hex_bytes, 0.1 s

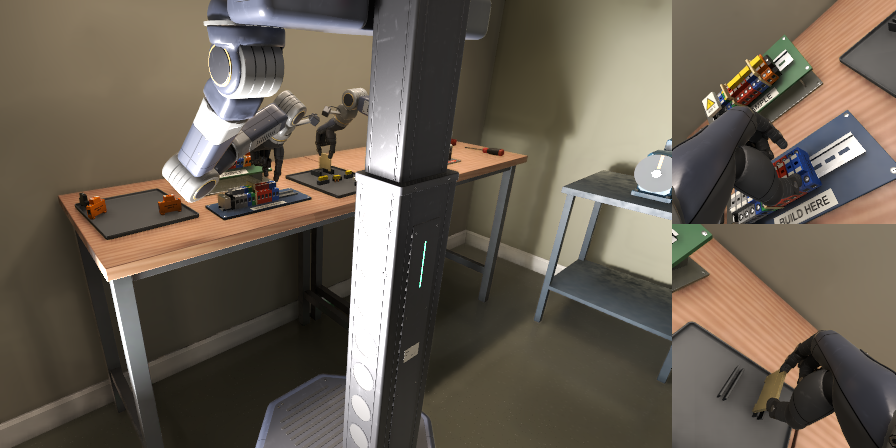R -29 338 1463, -3 100 3, -70 -4 72, 22, tips 15 21 124, 15 71 126, 6 45 64, -10 42 57, -22 41 52. L -180 333 1152, -3 100 3, 64 4 -77, 22, tips 15 -21 124, 15 -73 126, 7 -43 74, -10 -40 66, -21 -39 59. Base. Camera 1235, 1 39 92, 100 -3 0

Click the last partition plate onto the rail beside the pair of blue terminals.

8947CD7A9800800800EC48057EA80780080D8028008008008008008008008008007827E37C080280488FC44800800800800800800800800800800800800800800800800800800
